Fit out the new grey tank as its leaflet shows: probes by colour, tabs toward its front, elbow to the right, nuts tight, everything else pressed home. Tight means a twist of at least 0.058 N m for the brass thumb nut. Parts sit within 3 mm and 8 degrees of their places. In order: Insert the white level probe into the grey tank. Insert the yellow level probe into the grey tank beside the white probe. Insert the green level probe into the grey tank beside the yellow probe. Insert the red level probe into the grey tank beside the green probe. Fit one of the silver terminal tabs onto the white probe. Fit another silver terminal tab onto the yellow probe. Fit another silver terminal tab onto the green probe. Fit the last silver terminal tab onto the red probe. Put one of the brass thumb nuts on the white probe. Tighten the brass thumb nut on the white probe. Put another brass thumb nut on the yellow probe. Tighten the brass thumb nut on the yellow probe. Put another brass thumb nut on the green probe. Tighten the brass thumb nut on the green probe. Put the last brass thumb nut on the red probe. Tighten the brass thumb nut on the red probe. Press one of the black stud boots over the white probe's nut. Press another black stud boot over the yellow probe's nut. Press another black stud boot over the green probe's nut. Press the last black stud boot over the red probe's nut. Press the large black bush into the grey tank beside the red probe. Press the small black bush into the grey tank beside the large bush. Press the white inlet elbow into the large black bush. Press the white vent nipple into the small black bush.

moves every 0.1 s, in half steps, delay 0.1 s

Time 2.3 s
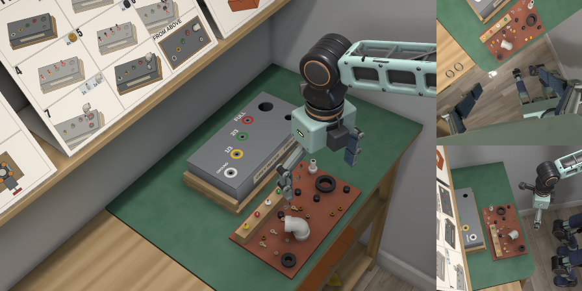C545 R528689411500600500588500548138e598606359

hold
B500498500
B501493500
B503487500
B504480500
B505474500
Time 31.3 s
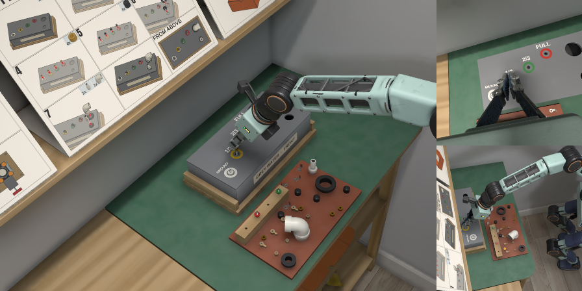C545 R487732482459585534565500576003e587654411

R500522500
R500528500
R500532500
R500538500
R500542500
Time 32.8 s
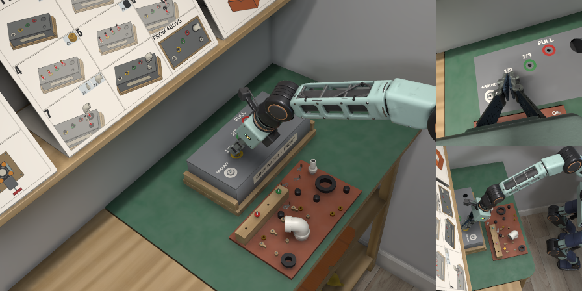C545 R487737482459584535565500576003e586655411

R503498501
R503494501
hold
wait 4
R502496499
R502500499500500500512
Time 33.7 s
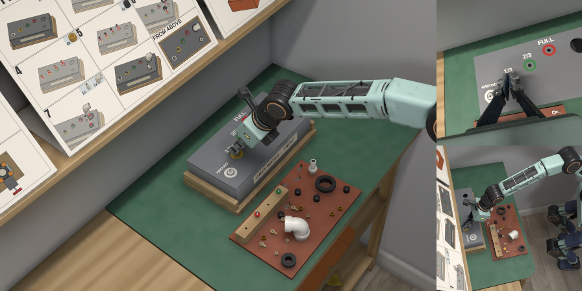C545 R487737482459585534565501576003e587655411

hold
hold
R497502499
hold
hold
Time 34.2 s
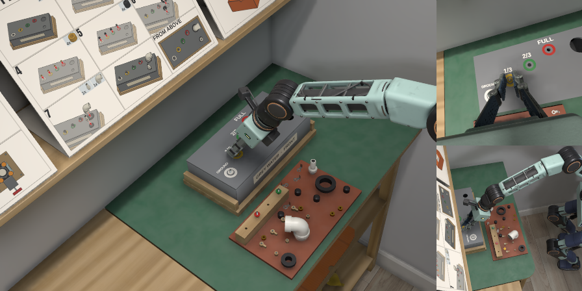C545 R487737481459585534565501576018e587655411

hold
R505492496
R514486488500500500497
R534488467
R554496447
R570498430
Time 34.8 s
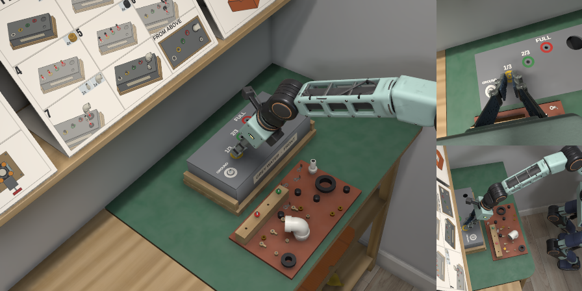C545 R491735478459585534565501576015e590651408

R582500421
R576502427
R563508439
R540528460
R519544479
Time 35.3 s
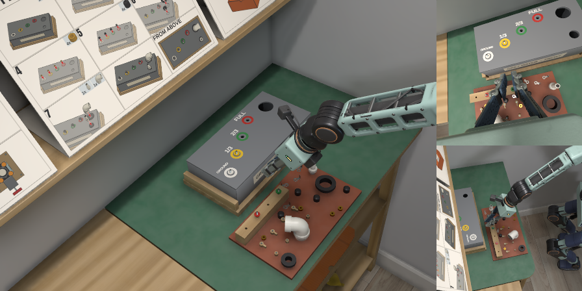C545 R510736459459584535565500576015e605636394

R506542493
R501528497
R500514500
hold
hold
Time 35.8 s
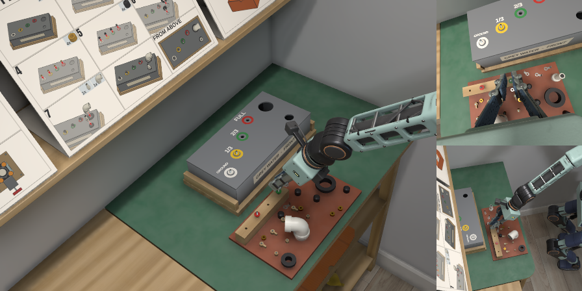C545 R512744456459585534565500576015e603637394

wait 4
R500502500500500500497
R500504500
R500508500
R498512501
R498514501
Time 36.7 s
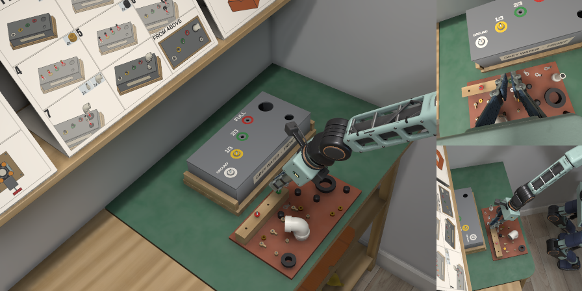C545 R512745457460585534565500576012e603637394

R500514500
R502510499
R500506500
hold
hold
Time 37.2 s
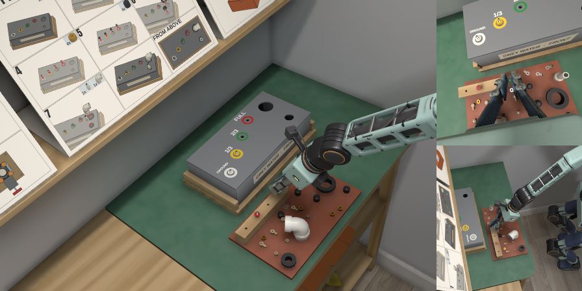C545 R512748457460585534565500576012e601638395

R500500500500500500488
hold
hold
hold
hold
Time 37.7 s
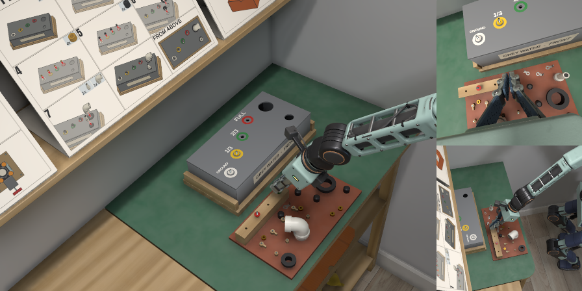C545 R512748457460585534565500576004e601638395

hold
hold
hold
R500488500
R500470500
R500440500
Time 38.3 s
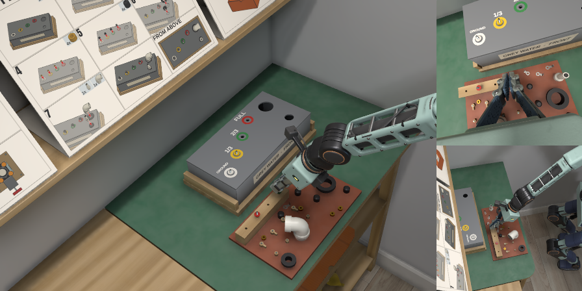C545 R512747457460585534565500576003e601638395

R498416505
R488410522
R476424547
R460454575
R451482596
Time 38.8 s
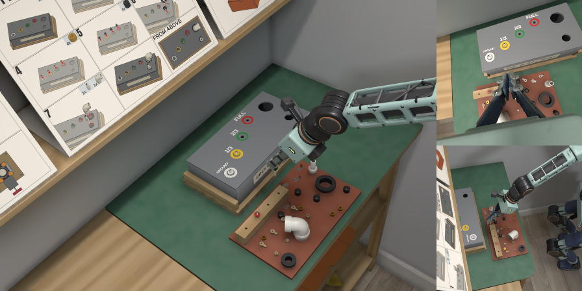C545 R509727462460585534565500576003e607635394

R442498611
R444502610
R449502601
R456500587
R470500558
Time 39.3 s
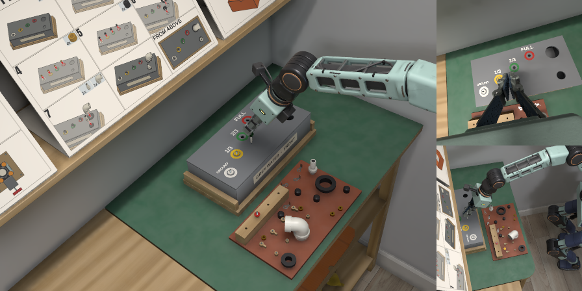C545 R496725489460586533565501576003e593652413

R482502529
R491506510
R499512503
R500512500
R500504500
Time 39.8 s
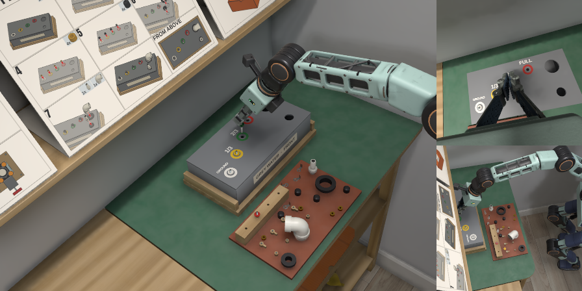C545 R491726498459585534565501576003e588660419

hold
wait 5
R499504498
R499506498
R500508500
R500508500
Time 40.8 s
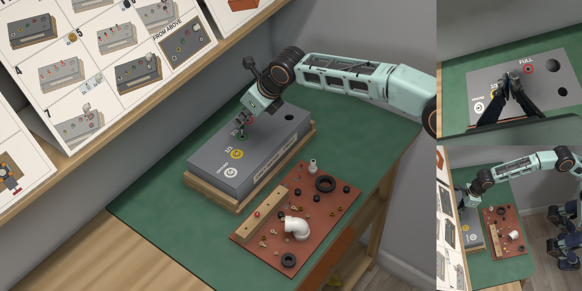C545 R491727497459585534565501576003e588659419

R500510500
R500512500
R500512500
R500508500
R500504500
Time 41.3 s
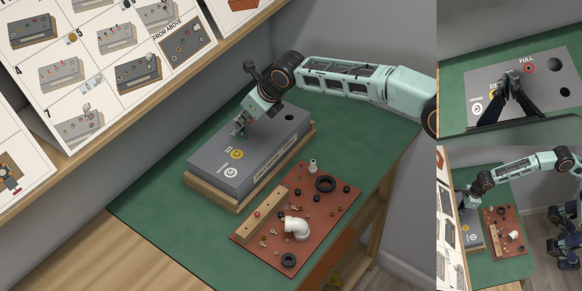C545 R491730497459585534565501576003e588660419

R500502500
hold
hold
R500502500
R500506500
R500510500
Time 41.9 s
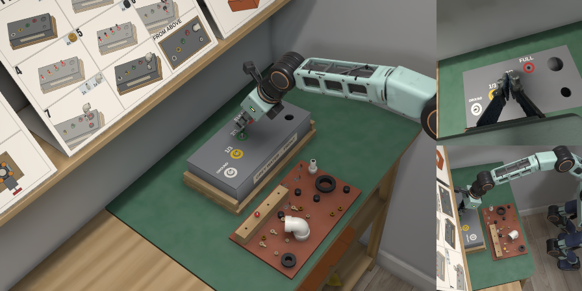C545 R491731498459585534565501576003e588660419

R500514500
R500518500
R500522500
R500524500
R500522500
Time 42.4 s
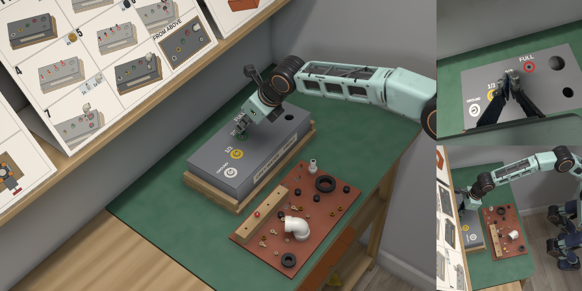C545 R491733497459584534565501576003e588660419

R500528500
R500532500
R500536500
R500542500
R500542500
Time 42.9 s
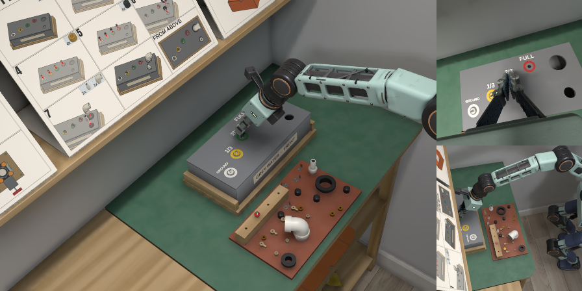C545 R491735497458584535565501576003e588660419

R500538500
R500534500
R500532500
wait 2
R500524500
R500518500
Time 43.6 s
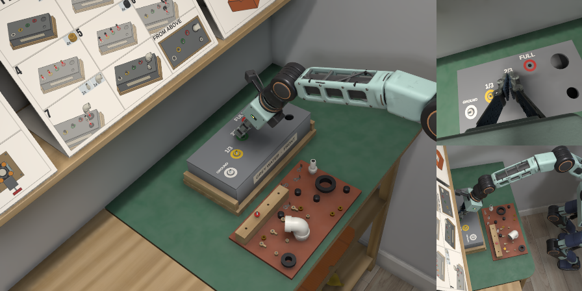C545 R491737497458584535565501576003e587661420

R500510500
R500504500
R500498500
R502494499
hold
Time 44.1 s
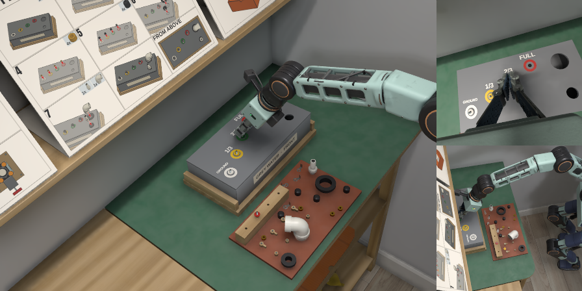C545 R491737498459585534565501576003e587661420

hold
hold
hold
hold
R502496499
R500498500500500500512
R500500500
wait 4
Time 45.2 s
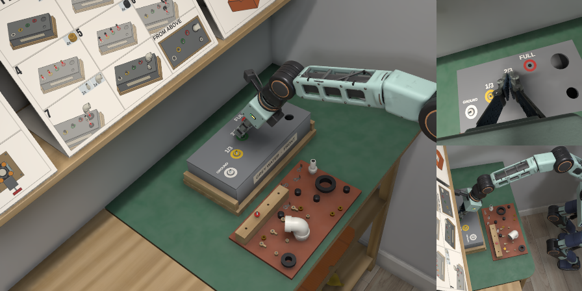C545 R491737498459585534565501576003e587661420

hold
hold
hold
hold
R501488493
R503476481
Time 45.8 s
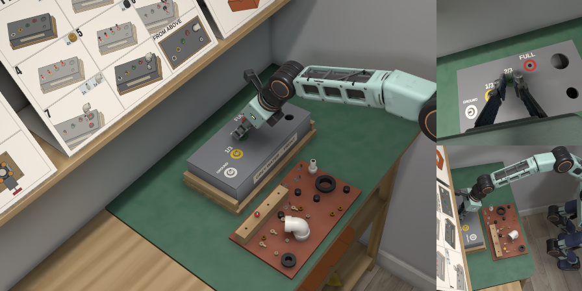C545 R491737497459585534565501576018e587661420

R506476456500500500497
R508486432500500500497
R509492407500500500497
R511496391e526446442
R513500384
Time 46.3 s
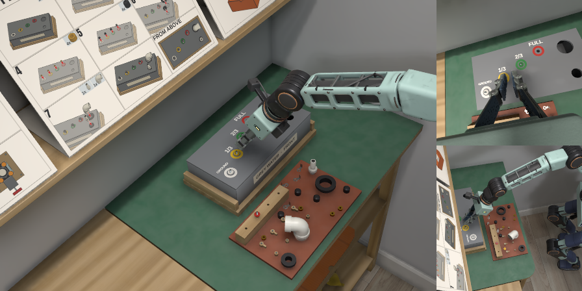C545 R493732480459584534565501576015e591651410

R514500382
R512502382
R512502389
R511510402
R508522421
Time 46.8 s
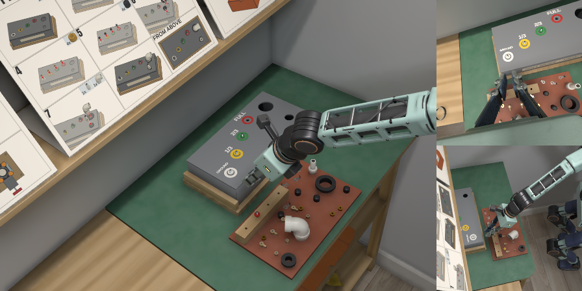C545 R496733449459584535565500576015e598639392

R506542452
R503554475497498499500
R501546493
R500528500
R500512500
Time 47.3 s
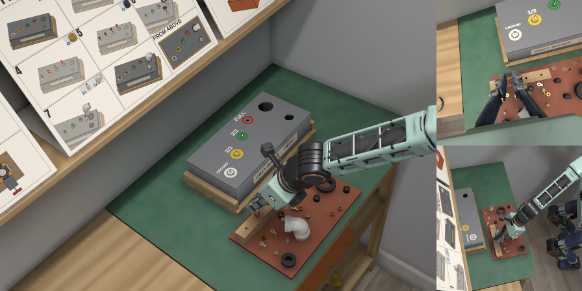C545 R497743440459585534564501577015e596639387

hold
hold
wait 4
R500502500500500500497
R500504500
R500508500
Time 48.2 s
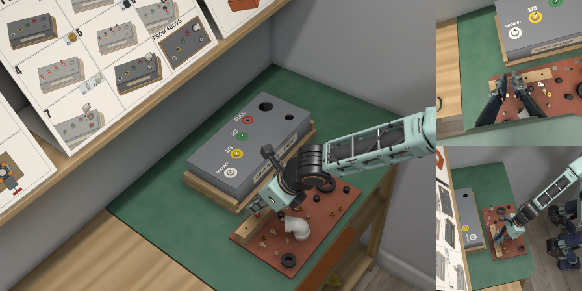C545 R497745440459585534564501577012e595639387

R500512500502502499500
R500514500
R497512499
R500508500
R500506500
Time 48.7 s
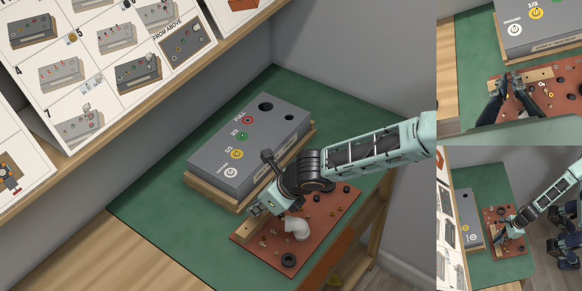C545 R497748440460585535565500576012e593640387

hold
hold
R500500500500500500488
hold
hold
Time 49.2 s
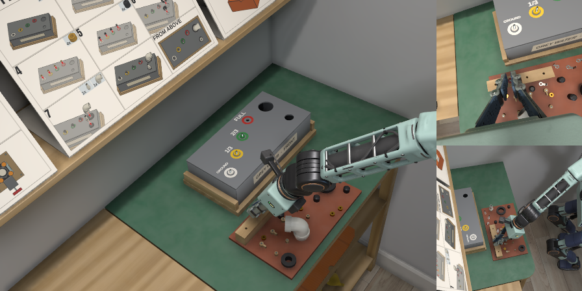C545 R497748439460585535565500576007e593640387

hold
hold
hold
hold
hold
R500488500
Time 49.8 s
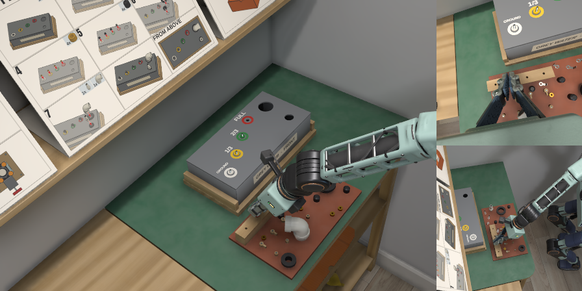C545 R497748439460585535565500576003e593640387

R501470502
R501438502
R500414506
R500408526
R497424551
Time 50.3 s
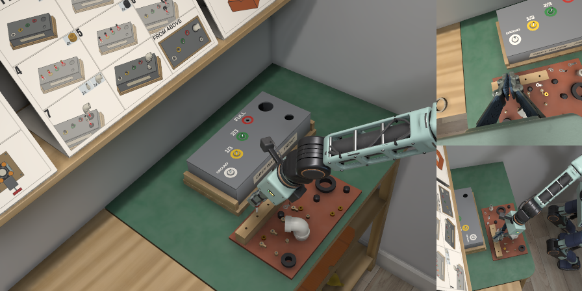C545 R497736440459585535565500576003e598637386

R496454584
R496482610
R496498625
R496500625
R496498625
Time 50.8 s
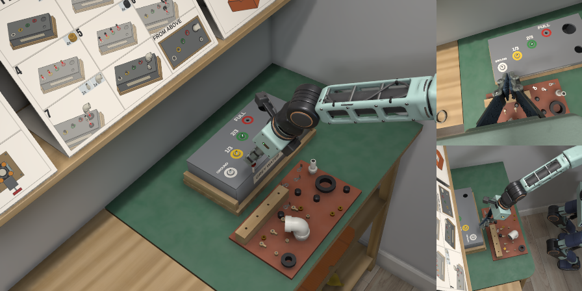C545 R497725464460585534565500576003e598641398

R497500629
R496502627
R496500625
R496500614
R497500597
